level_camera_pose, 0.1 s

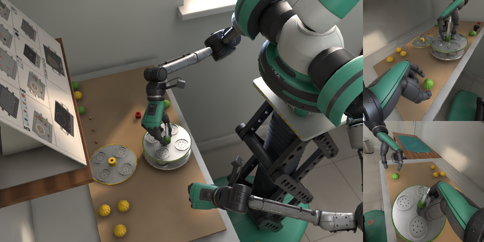R -48 1061 809, 35 92 -18, -43 -1 -90, 10, tips 16 29 124, 16 63 126, 7 45 63, -10 43 56, -22 42 51. L 72 1083 612, 8 91 41, 98 0 -19, 27, tips 15 -18 125, 15 -76 126, 7 -44 74, -10 -40 66, -22 -39 59. Base. Camera 1152, 0 77 64, 100 0 0
R488765452535592482457499410010t500500500i500500500m500500500r500500500l500500500 L518771403508591541598500481027t500500500i500500500m500500500r500500500l500500500 B500500500

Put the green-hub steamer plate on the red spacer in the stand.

R488766452534592482457499410000t500505499i500495499r500499500
